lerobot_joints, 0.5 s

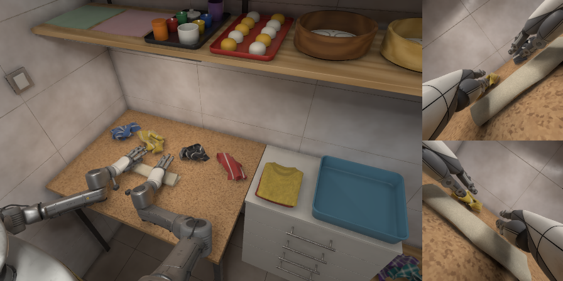R joints 55 6 -89 68 -15 -65 104, 682 159 801, 47 7 -88, 87 13 48, 39, tips 30 104 101, 29 152 108, 5 166 110, -19 156 106. L joints 14 45 -39 93 -16 -26 68, 683 311 802, 48 -7 -88, -87 13 -48, 38, tips 30 -105 101, 29 -152 108, 5 -166 110, -19 -157 105. Torso joints 749. Base. Camera 83 -433 1806, 64 33 -69, 41 -91 -5
{"right_j1.pos": 54.6, "right_j2.pos": 5.8, "right_j3.pos": -88.5, "right_j4.pos": 68.2, "right_j5.pos": -15.0, "right_j6.pos": -65.1, "right_j7.pos": 104.0, "right_grip.pos": 37, "right_thumb_x.pos": 30.3, "right_thumb_y.pos": 104.2, "right_thumb_z.pos": 101.3, "right_index_x.pos": 28.7, "right_index_y.pos": 152.3, "right_index_z.pos": 108.2, "right_middle_x.pos": 4.8, "right_middle_y.pos": 165.7, "right_middle_z.pos": 110.0, "right_ring_x.pos": -19.3, "right_ring_y.pos": 156.2, "right_ring_z.pos": 105.7, "left_j1.pos": 14.4, "left_j2.pos": 44.9, "left_j3.pos": -38.9, "left_j4.pos": 92.8, "left_j5.pos": -15.5, "left_j6.pos": -26.3, "left_j7.pos": 67.8, "left_grip.pos": 37, "left_thumb_x.pos": 30.4, "left_thumb_y.pos": -104.6, "left_thumb_z.pos": 101.1, "left_index_x.pos": 28.9, "left_index_y.pos": -152.4, "left_index_z.pos": 108.0, "left_middle_x.pos": 4.6, "left_middle_y.pos": -165.5, "left_middle_z.pos": 110.1, "left_ring_x.pos": -18.9, "left_ring_y.pos": -156.5, "left_ring_z.pos": 105.1, "t1.pos": 748.8, "forward.pos": 0.0, "left.pos": 0.0, "turn_left.pos": 0.0}

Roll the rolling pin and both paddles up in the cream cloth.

{"right_j1.pos": 53.6, "right_j2.pos": 4.9, "right_j3.pos": -89.1, "right_j4.pos": 65.7, "right_j5.pos": -16.3, "right_j6.pos": -63.7, "right_j7.pos": 105.2, "right_grip.pos": 37, "right_thumb_x.pos": 30.1, "right_thumb_y.pos": 104.2, "right_thumb_z.pos": 101.4, "right_index_x.pos": 29.0, "right_index_y.pos": 154.4, "right_index_z.pos": 104.3, "right_middle_x.pos": 4.7, "right_middle_y.pos": 165.5, "right_middle_z.pos": 109.7, "right_ring_x.pos": -19.4, "right_ring_y.pos": 156.3, "right_ring_z.pos": 105.5, "left_j1.pos": 13.5, "left_j2.pos": 43.0, "left_j3.pos": -37.9, "left_j4.pos": 90.7, "left_j5.pos": -17.2, "left_j6.pos": -24.6, "left_j7.pos": 67.5, "left_grip.pos": 37, "left_thumb_x.pos": 30.0, "left_thumb_y.pos": -104.2, "left_thumb_z.pos": 100.8, "left_index_x.pos": 29.3, "left_index_y.pos": -155.4, "left_index_z.pos": 104.1, "left_middle_x.pos": 4.5, "left_middle_y.pos": -166.0, "left_middle_z.pos": 109.6, "left_ring_x.pos": -19.0, "left_ring_y.pos": -156.6, "left_ring_z.pos": 105.0, "t1.pos": 748.7, "forward.pos": 0.0, "left.pos": 0.0, "turn_left.pos": 0.0}
